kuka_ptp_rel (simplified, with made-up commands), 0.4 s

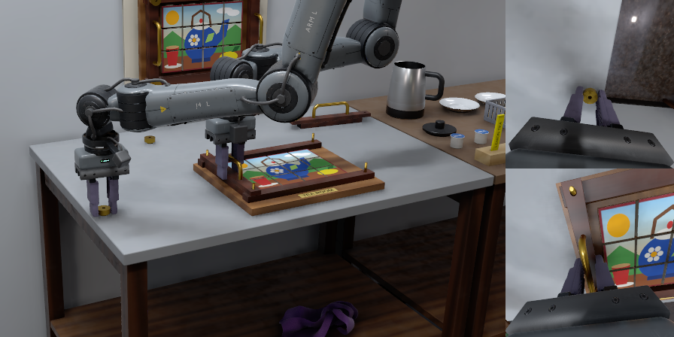R joints 3 -4 -48 85 -18 -89 -74, 301 82 42, 0 1 -100, -64 -77 0, 24. L joints 9 2 7 75 -2 -84 -50, 478 303 14, 0 0 -100, 70 71 0, 26. Torso joints 537. Base. Camera -310 1622 707, 32 -87 -37, -93 -35 3

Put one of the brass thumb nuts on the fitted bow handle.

R: GRIP(37.8)
L: GRIP(0.0)
